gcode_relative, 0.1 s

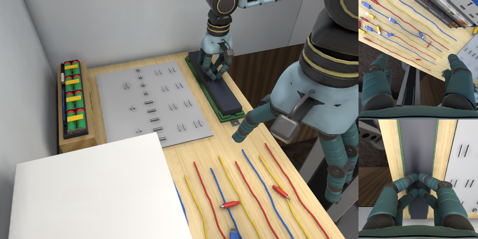R 146 -427 52, 0 0 -100, 87 -50 0, 0, tips 18 -7 131, 19 6 132, -19 7 132, -19 -7 132. L 457 -84 268, 0 0 -100, 0 -100 0, 112, tips 19 66 131, 19 -66 131, -19 -66 131, -19 66 131. Base. Camera 716 -43 561, -51 -46 -73, -68 73 0

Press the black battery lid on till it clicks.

T1 G91 G1 X-0.3 Y-0.1 Z-3.5
T1 M100 (thumb) 0.0 1.6 -1.5
T1 M100 (index) 0.0 -2.6 -0.8
T1 M100 (middle) 0.0 -2.2 -0.8
T1 M100 (ring) 0.0 2.5 -0.8
